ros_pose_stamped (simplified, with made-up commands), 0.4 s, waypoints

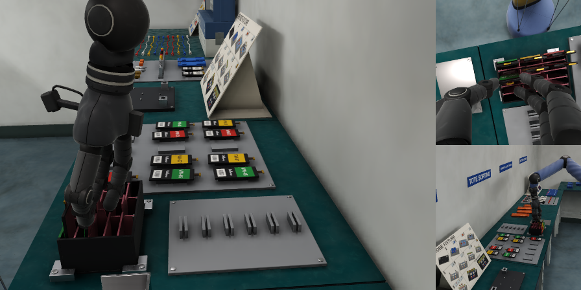R 511 -442 98, -21 5 -98, 41 91 -4, 33, tips 0 -29 176, 15 31 179, -15 23 177. Camera 535 -1007 416, 25 89 -39, 96 -27 0
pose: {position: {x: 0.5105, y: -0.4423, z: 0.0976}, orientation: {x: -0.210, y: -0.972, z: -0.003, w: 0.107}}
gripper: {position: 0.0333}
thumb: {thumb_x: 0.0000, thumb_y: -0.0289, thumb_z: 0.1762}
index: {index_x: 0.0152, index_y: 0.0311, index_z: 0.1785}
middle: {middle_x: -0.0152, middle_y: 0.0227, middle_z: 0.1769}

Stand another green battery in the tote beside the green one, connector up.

pose: {position: {x: 0.5079, y: -0.4414, z: 0.0905}, orientation: {x: -0.211, y: -0.973, z: -0.002, w: 0.091}}
gripper: {position: 0.0192}
thumb: {thumb_x: 0.0000, thumb_y: -0.0217, thumb_z: 0.1742}
index: {index_x: 0.0152, index_y: 0.0199, index_z: 0.1761}
middle: {middle_x: -0.0152, middle_y: 0.0226, middle_z: 0.1769}
